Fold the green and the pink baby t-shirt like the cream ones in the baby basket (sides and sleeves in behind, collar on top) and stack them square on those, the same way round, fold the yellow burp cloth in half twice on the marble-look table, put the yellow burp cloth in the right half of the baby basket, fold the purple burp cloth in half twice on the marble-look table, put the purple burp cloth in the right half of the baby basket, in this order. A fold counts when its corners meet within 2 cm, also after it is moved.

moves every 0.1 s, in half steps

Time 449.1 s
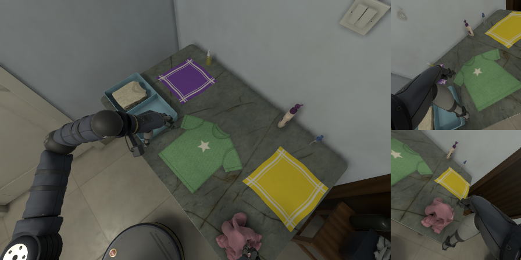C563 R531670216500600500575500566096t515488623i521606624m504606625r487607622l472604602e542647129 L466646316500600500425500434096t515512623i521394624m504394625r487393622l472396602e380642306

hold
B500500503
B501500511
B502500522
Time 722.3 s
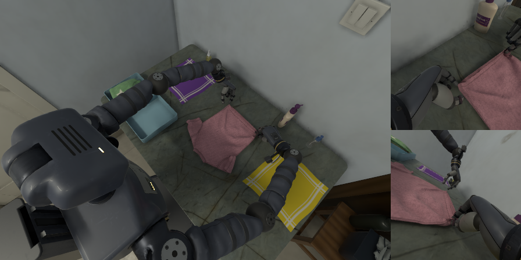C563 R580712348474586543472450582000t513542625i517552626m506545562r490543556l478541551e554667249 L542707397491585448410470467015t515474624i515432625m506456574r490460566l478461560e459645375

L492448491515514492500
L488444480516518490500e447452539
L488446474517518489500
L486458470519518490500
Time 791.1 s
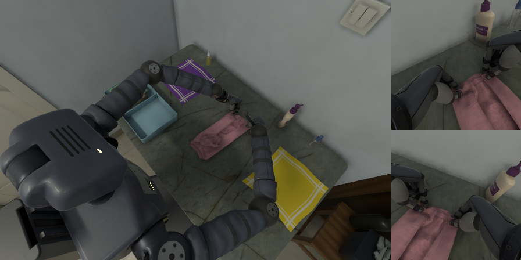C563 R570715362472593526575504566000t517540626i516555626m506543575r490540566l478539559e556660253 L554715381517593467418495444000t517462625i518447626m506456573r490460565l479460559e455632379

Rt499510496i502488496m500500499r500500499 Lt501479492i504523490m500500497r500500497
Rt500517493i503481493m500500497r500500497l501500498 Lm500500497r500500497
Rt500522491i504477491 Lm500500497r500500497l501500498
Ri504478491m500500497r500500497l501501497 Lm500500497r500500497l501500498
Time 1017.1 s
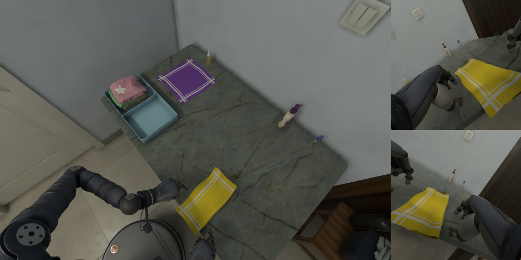C563 R508705231523586546568452556022t515521624i515573626m506543574r490541566l478539559e535667136 L482704271543590510423542452020t515478624i515429626m507457574r490460566l479461560e369690284

R493502489508496491500 L476500482507482485500
R492502488509498489500 L477502481506482484500e476526457
R489502488510498488500 L478502479509486484500e474520460
R488504490513498488500 L480504480513494482500e464512465
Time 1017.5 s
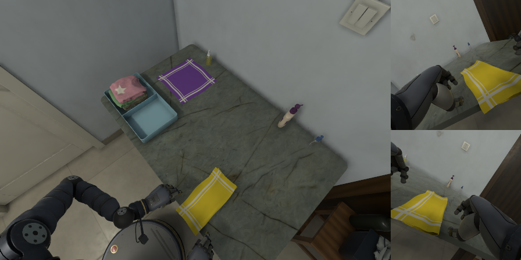C563 R506705229529581552562443554022t515521624i515573626m506543574r490541566l478539559e533669133 L477704267552583521436554445020t515478624i515429626m507457574r490460566l479461560e364695275

R486506491516498484500 L480508480514500480500e456504468
R483510489517498483500 L480512478514502480500e456500468
R482512490516500484500 L481514476515502479500e459500468
R481514489516500484500 L484518476515502479500
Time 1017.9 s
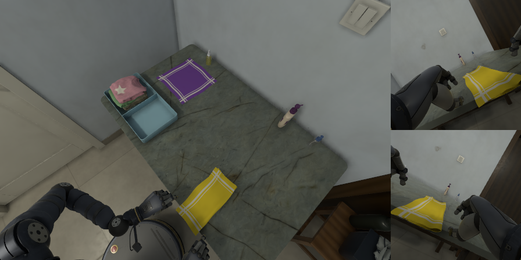C563 R503706227537570561554430547022t515521624i515573626m506543574r490541566l478539559e530674132 L473705263564571529445569452020t515478624i515429626m507457574r490460566l479461560e354696268

R479516490515498482500 L487520476514502480500
R480518493517498483500 L488520474514504480500
R482520493516500484500 L491520477515504479500
R483520496516498484500 L494522479515502479500
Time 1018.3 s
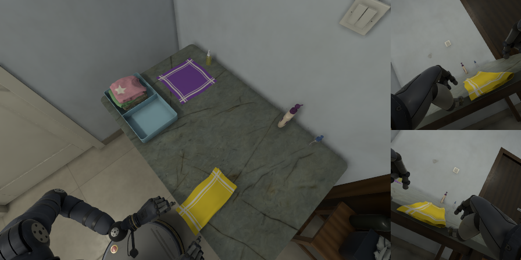C563 R499710225545556570543418538022t515521624i515573626m506543574r490541566l478539559e526681133 L471709257574557535456581462020t515478624i515429626m507457574r490460566l479461560e349697261

R484522500516496484500e487520515 L498524480514504480500
R485524503516490487500e491514516 L503526481510510479500
R485526506515488492500e493510512 L507526482505514481500
R484526510515488494500 L507526482504514485500
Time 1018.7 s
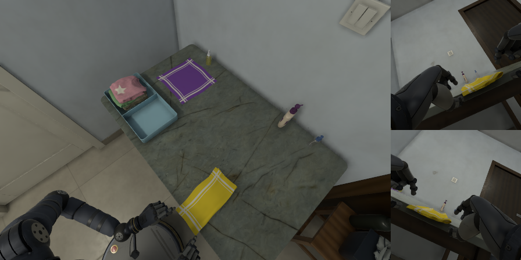C563 R495714226545543578533411530022t515521624i515573626m506543574r490541566l478539559e524684135 L472715253584542533466590471020t515478624i515429626m507457574r490460566l479461560e351698261

R485524511512488495500 L509522484505512488500
R491518508508490496500 L507516488503508490500
R495512506505494497500 L506510492501506493500
L503506497
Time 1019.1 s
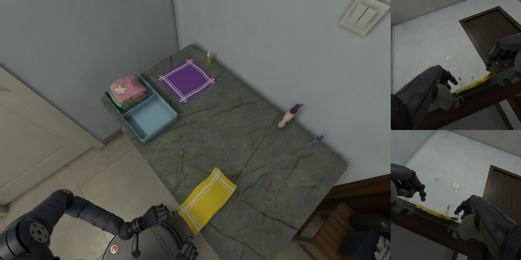C563 R493718228540535585528407525022t515521624i515573626m506543574r490541566l478539559e522686138 L474718250589535528472593475020t515478624i515429626m507457574r490460566l479461560e355699262

hold
hold
R502500501 L503498503
R505498504 L505498504
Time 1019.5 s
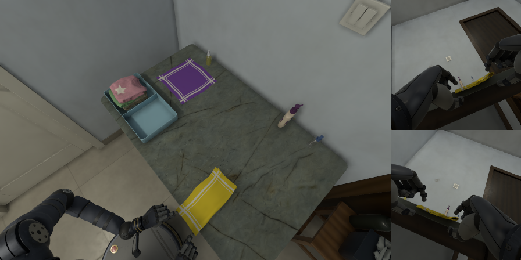C563 R493718229540535585528407525022t515521624i515573626m506543574r490541566l478539559e522686138 L474718250590535528472593475020t515478624i515429626m507457574r490460566l479461560e355699263

R506496505502500501500 L506498505
R508496506 L509498508502498501500
R511496509 L511498509
R512496510 L512500510
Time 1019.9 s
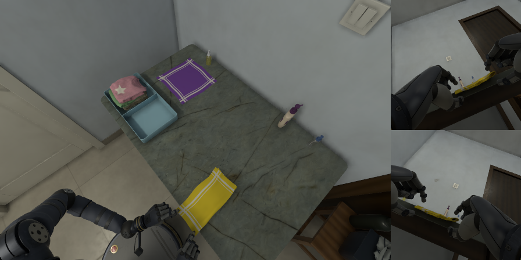C563 R495717230540535585528407525022t515521624i515573626m506543574r490541566l478539559e523686138 L476718252589535529471593476020t515478624i515429626m507457574r490460566l479461560e356699263

R511496512 L512500510
R512496513 L512498510
R512496510 L512498510
R512498510 L512498510
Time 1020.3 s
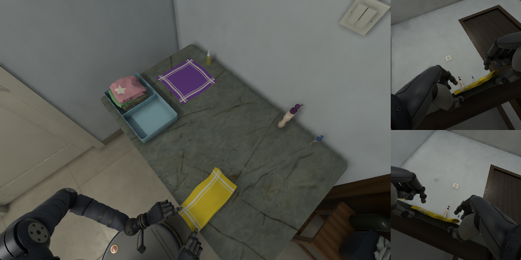C563 R497717233540535585528407524022t515521624i515573626m506543574r490541566l478539559e523685139 L479718254589535529471593475020t515478624i515429626m507457574r490460566l479461560e358700264

R511498509 L511498509
R508498509 L509498508
R508498506 L508500506
R506500505e506496508 L506500505
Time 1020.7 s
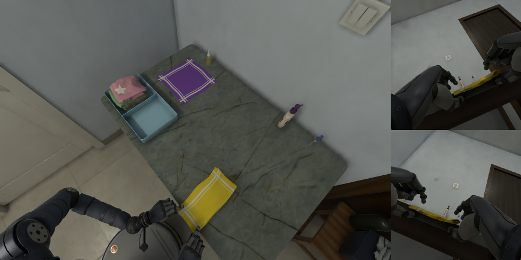C563 R499716235540535585528407524022t515521624i515573626m506543574r490541566l478539559e524684140 L481718256589535529471593475020t515478624i515429626m507457574r490460566l479461560e359700264

R503500503
hold
hold
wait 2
Rt500503500i500496500 Lt500497501i500505500
